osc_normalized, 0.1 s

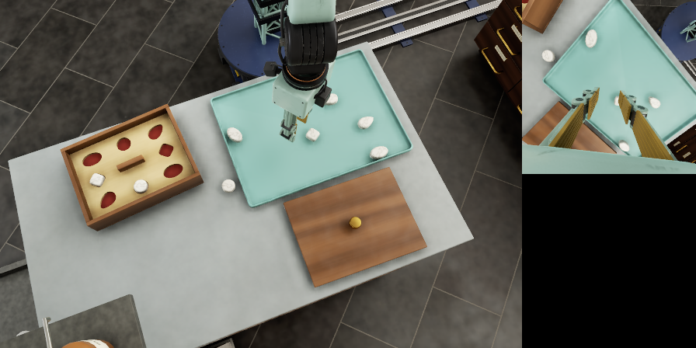R 783 -237 106, 0 -2 -100, -60 80 -1, 51. Camera 1200 -471 1083, -31 10 -94, 35 94 -2

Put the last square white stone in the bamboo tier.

[0.010, 0.083, -0.048, 0.003, -0.002, -0.011, 0.42]
